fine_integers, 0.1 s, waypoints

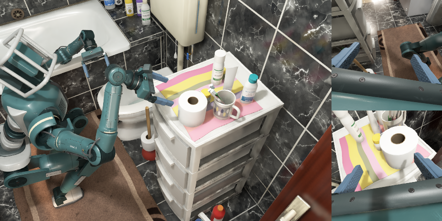R 496 -442 1040, 79 -29 -54, -34 -94 1, 110. L 366 77 762, -12 -86 -49, -93 27 -25, 110. Camera 147 -1082 1844, 29 55 -78, 88 -48 -1
49630,-44247,103987,25777,-4408,13970,11000,36641,7718,76199,12214,-19050,9986,11000

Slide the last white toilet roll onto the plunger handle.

49449,-46213,104120,25659,-4656,13824,11000,36642,7725,76198,12214,-19054,9982,11000
